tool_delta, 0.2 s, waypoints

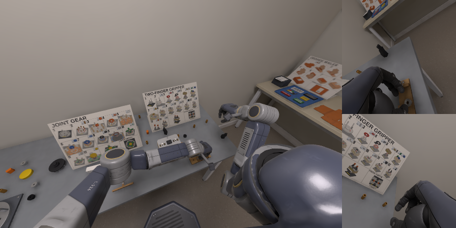R 281 474 423, -3 99 17, -18 -17 97, 5, tips 15 33 124, 16 62 125, 6 44 74, -10 40 66, -22 39 60. L 193 673 295, 0 100 0, -81 0 -58, 23, tips 16 -30 123, 23 -67 125, 6 -69 124, -10 -40 65, -21 -39 59. Base. Head -20 46. Camera 725, 0 72 70, 100 0 0

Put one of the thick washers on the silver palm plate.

R500500500500500500501t500501500i500500500m500500499r500500500l500500500 L500500502500500500509t500507501i500498500m500499502r500500501l500500501 B500500500
